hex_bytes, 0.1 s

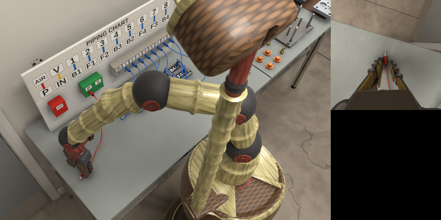R -304 1267 555, -1 100 0, -89 0 46, 22. Base. Camera 1287, 2 83 56, 100 -2 0

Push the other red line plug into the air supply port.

800800800800800800FF3800800800
